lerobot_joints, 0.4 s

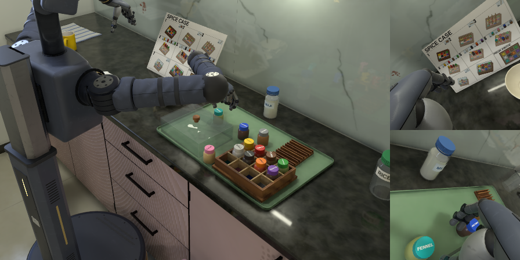R joints 101 56 -107 110 59 -95 112, 537 -340 105, -1 0 -100, 52 -85 0, 49, tips 15 15 125, 24 78 126, 6 79 126, -9 40 66, -22 39 60. L joints 108 44 -70 116 80 -102 68, 480 149 333, 0 0 -100, -100 0 0, 96, tips 15 12 123, 21 -106 124, 4 -106 125, -13 -107 122, -28 -104 102. Torso joints 627. Base. Camera -621 -1148 960, 63 52 -57, 64 -77 0
{"right_j1.pos": 101.3, "right_j2.pos": 56.0, "right_j3.pos": -107.4, "right_j4.pos": 109.5, "right_j5.pos": 59.2, "right_j6.pos": -94.8, "right_j7.pos": 112.1, "right_grip.pos": 51, "right_thumb_x.pos": 14.7, "right_thumb_y.pos": 14.8, "right_thumb_z.pos": 124.7, "right_index_x.pos": 23.9, "right_index_y.pos": 78.5, "right_index_z.pos": 125.6, "right_middle_x.pos": 6.1, "right_middle_y.pos": 78.8, "right_middle_z.pos": 125.7, "right_ring_x.pos": -9.5, "right_ring_y.pos": 40.1, "right_ring_z.pos": 66.3, "right_little_x.pos": -21.5, "right_little_y.pos": 38.7, "right_little_z.pos": 59.5, "left_j1.pos": 108.0, "left_j2.pos": 43.7, "left_j3.pos": -69.7, "left_j4.pos": 115.5, "left_j5.pos": 80.4, "left_j6.pos": -102.0, "left_j7.pos": 68.4, "left_grip.pos": 100, "left_thumb_x.pos": 15.1, "left_thumb_y.pos": 12.0, "left_thumb_z.pos": 123.1, "left_index_x.pos": 21.1, "left_index_y.pos": -105.7, "left_index_z.pos": 124.2, "left_middle_x.pos": 4.0, "left_middle_y.pos": -106.2, "left_middle_z.pos": 125.3, "left_ring_x.pos": -12.5, "left_ring_y.pos": -106.9, "left_ring_z.pos": 121.5, "left_little_x.pos": -28.1, "left_little_y.pos": -104.4, "left_little_z.pos": 102.2, "t1.pos": 627.2, "forward.pos": 0.0, "left.pos": 0.0, "turn_left.pos": 0.0}

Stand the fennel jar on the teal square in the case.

{"right_j1.pos": 98.6, "right_j2.pos": 50.5, "right_j3.pos": -106.5, "right_j4.pos": 106.3, "right_j5.pos": 59.3, "right_j6.pos": -95.0, "right_j7.pos": 115.3, "right_grip.pos": 51, "right_thumb_x.pos": 14.9, "right_thumb_y.pos": 14.8, "right_thumb_z.pos": 124.7, "right_index_x.pos": 23.9, "right_index_y.pos": 78.3, "right_index_z.pos": 125.5, "right_middle_x.pos": 6.0, "right_middle_y.pos": 78.8, "right_middle_z.pos": 125.7, "right_ring_x.pos": -9.5, "right_ring_y.pos": 40.1, "right_ring_z.pos": 66.3, "right_little_x.pos": -20.6, "right_little_y.pos": 38.8, "right_little_z.pos": 59.5, "left_j1.pos": 108.0, "left_j2.pos": 43.7, "left_j3.pos": -69.7, "left_j4.pos": 115.6, "left_j5.pos": 80.5, "left_j6.pos": -101.9, "left_j7.pos": 68.4, "left_grip.pos": 100, "left_thumb_x.pos": 15.1, "left_thumb_y.pos": 12.0, "left_thumb_z.pos": 123.1, "left_index_x.pos": 21.1, "left_index_y.pos": -105.7, "left_index_z.pos": 124.2, "left_middle_x.pos": 4.0, "left_middle_y.pos": -106.2, "left_middle_z.pos": 125.3, "left_ring_x.pos": -12.5, "left_ring_y.pos": -106.9, "left_ring_z.pos": 121.5, "left_little_x.pos": -28.1, "left_little_y.pos": -104.4, "left_little_z.pos": 102.2, "t1.pos": 627.2, "forward.pos": 0.0, "left.pos": 0.0, "turn_left.pos": 0.0}
